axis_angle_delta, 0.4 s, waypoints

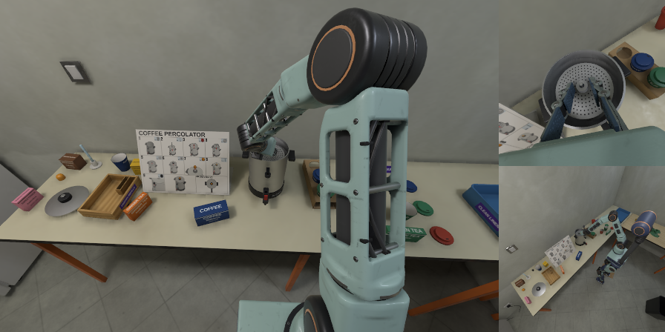R 632 87 237, 65 -24 -72, -35 -94 0, 37. Base. Camera 1 139 771, 71 3 -71, 4 -100 0

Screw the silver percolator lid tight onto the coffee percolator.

position: -0.2 0.0 0.7; rotation: 0.68 -0.21 -0.70 0.1; gripper: 4.0
base: 0.0 0.0 0.0
